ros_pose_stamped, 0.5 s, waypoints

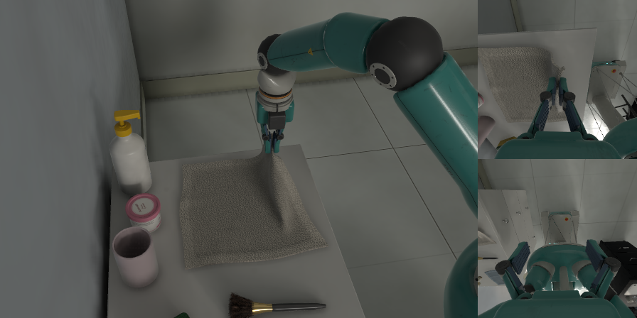R 438 25 1087, 0 0 -100, 0 -100 0, 96. L 458 490 874, 7 0 -100, -9 -100 0, 4. Camera -291 675 1584, 71 -11 -70, -16 -99 -1
right_pose: {position: {x: 0.4382, y: 0.0252, z: 1.0872}, orientation: {x: -1.000, y: 0.000, z: 0.001, w: 0.000}}
right_gripper: {position: 0.0960}
left_pose: {position: {x: 0.4583, y: 0.4904, z: 0.8744}, orientation: {x: 0.998, y: -0.045, z: 0.034, w: 0.000}}
left_gripper: {position: 0.0041}

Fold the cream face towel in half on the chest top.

right_pose: {position: {x: 0.4383, y: 0.0254, z: 1.0872}, orientation: {x: -1.000, y: 0.000, z: 0.000, w: 0.000}}
left_pose: {position: {x: 0.4611, y: 0.5596, z: 0.8919}, orientation: {x: 0.997, y: -0.045, z: 0.064, w: 0.002}}
left_gripper: {position: 0.0003}
